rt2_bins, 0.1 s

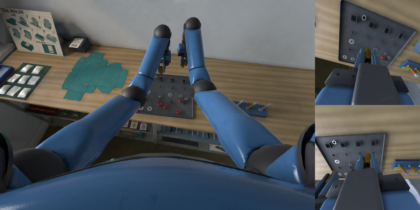R 696 -172 179, 0 0 -100, 0 -100 0, 20. L 643 -31 178, 0 0 -100, 0 -100 0, 20. Base. Camera 95 1 756, 47 -1 -88, -2 -100 0

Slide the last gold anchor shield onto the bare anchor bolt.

0 128 128 128 128 128 128 255 128 128 128 128 128 128 255 127 121 123
